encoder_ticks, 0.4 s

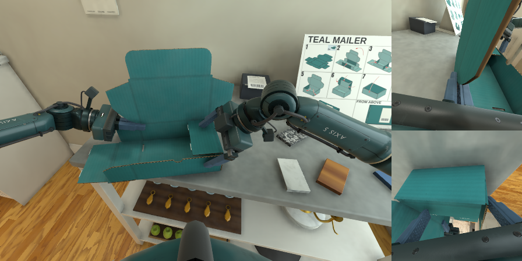R joints 63 41 -61 117 -101 68 -33, 433 -29 74, 19 62 -76, -95 -9 -31, 110. L joints 78 59 -96 86 -12 52 -101, 512 166 68, 13 -96 -26, -99 -12 -3, 3. Torso joints 332. Base. Head 0 42. Camera 113 0 407, 74 0 -67, 0 -100 0
2767,2516,1350,3385,899,2817,1678,110,2937,2717,957,3027,1913,2640,901,3,332,0,0,2048,2047,2526

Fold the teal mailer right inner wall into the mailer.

2864,2430,1265,3307,913,2991,1575,110,2935,2714,959,3028,1915,2642,896,0,332,0,0,2048,2046,2525
